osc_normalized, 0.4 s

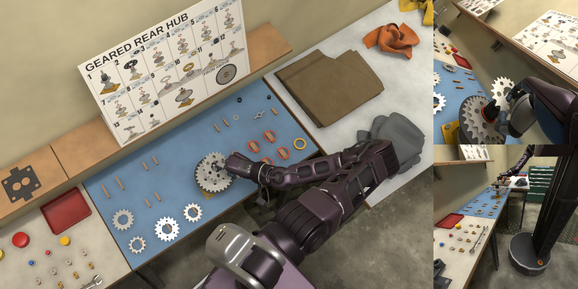R 366 -221 945, 48 21 -85, 78 34 52, 11, tips 14 22 91, 14 55 92, 5 38 52, -8 36 47, -18 35 42. Base. Camera 14 114 2256, 30 -26 -92, -67 -74 -1

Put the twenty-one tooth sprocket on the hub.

[-0.004, -0.001, -0.122, 0.014, -0.013, 0.001, 1.00, 0.000, 0.000, 0.000, 0.000, 0.000, 0.000, 0.000, 0.000, 0.000, 0.000, 0.000, 0.000, 0.000, 0.000, 0.000, 0.000, 0.000, 0.000]
